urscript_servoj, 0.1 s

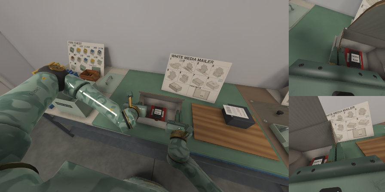R joints 9 18 -52 114 -48 -69 96, 464 -87 986, 100 -2 -3, -2 -100 -2, 2. L joints 89 34 -121 129 42 -107 151, 468 134 991, 84 1 -54, 2 -100 2, 2. Torso joints 386. Base. Head 14 46. Camera 128 20 1424, 68 17 -72, 25 -97 0
servoj([0.1545, 0.3186, -0.9158, 1.9832, -0.8367, -1.1989, 1.6815]) # right
rq_move(250) # right
servoj([1.5576, 0.5900, -2.1075, 2.2546, 0.7288, -1.8609, 2.6304]) # left
rq_move(250) # left
set_torso([0.386])
set_base([0.000, 0.000, 0.0000])
set_head([0.2512, 0.7978])

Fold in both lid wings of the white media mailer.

servoj([0.1520, 0.3224, -0.9138, 1.9881, -0.8318, -1.1935, 1.6874]) # right
rq_move(254) # right
servoj([1.5525, 0.5841, -2.1035, 2.2489, 0.7440, -1.8766, 2.6341]) # left
rq_move(218) # left
set_base([0.000, 0.000, -0.0001])
set_head([0.2491, 0.7989])
